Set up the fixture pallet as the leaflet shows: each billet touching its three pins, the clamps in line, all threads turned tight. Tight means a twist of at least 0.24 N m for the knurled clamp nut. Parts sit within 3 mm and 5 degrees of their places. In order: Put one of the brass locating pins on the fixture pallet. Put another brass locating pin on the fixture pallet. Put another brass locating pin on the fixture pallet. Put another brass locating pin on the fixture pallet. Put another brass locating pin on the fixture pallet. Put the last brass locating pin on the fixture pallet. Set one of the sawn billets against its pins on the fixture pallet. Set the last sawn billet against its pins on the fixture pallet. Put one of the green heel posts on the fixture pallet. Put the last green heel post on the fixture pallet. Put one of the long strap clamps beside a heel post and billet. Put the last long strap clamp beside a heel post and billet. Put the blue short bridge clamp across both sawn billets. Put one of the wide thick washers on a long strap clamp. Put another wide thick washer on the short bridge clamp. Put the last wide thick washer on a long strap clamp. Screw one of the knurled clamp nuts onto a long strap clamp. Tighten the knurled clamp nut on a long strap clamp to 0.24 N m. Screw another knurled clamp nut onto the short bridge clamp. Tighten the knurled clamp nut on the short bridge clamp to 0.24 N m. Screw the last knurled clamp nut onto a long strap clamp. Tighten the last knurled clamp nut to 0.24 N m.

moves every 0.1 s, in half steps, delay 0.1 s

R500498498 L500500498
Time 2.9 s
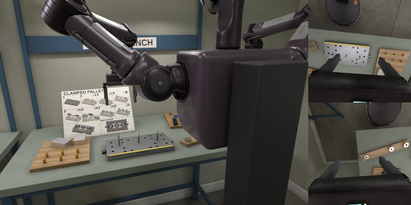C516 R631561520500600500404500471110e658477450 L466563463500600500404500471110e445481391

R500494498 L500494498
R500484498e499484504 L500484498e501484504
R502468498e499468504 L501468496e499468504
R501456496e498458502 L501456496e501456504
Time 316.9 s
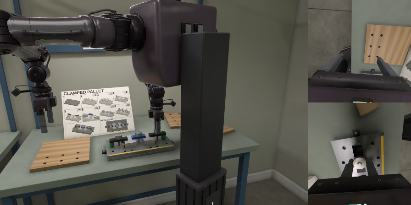C516 R505616504500600500521500402034e555525554 L393581442500600500475500597102e410493374

R502500500500566500500
R502500500500550500500
R502500500500520500500
hold
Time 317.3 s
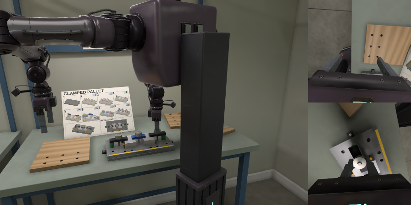C516 R505616504500600500490500400036e556527553 L393581442500600500475500597102e411493374

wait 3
R504500501
hold
hold
R504502501500502502511
hold
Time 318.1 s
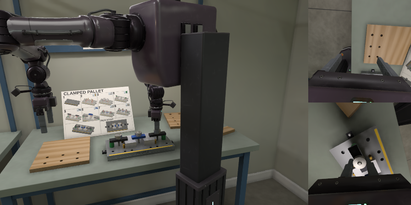C516 R505616504500600500489500401035e557527553 L393581442500600500475500597102e410493374

hold
hold
hold
hold
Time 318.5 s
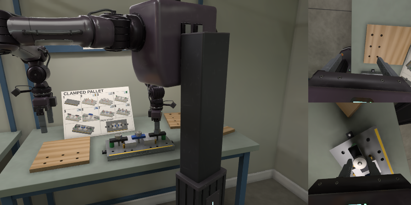C516 R505616504500600500489500401046e557527553 L393581442500600500475500597102e410493374

R502486500e487484505
R502464500e479464515
R510446508e484442522
R522436526e503416530
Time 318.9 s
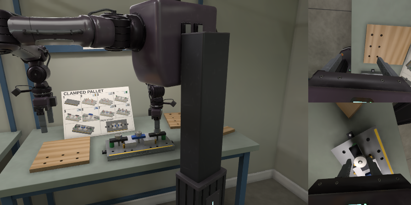C516 R505611505500600500489500401046e555519556 L393581442500600500475500597102e411493374

R535434546500500500524e525400529
R546444559e558408522
R552450566
R552452568
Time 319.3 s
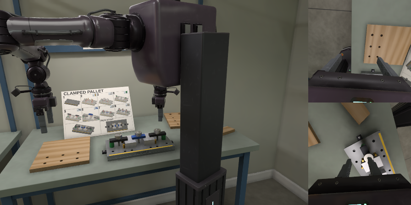C516 R513598515499600501488500401046e568501560 L393581442500600500475500597102e411493374

R549458565
R541468556500500498500
R530488541
R518514525
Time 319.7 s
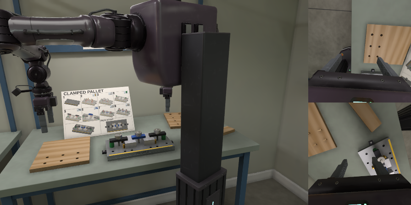C516 R522590529500600500488500401070e586495557 L394581442500600500475500597102e411493374

R510522510
hold
hold
hold
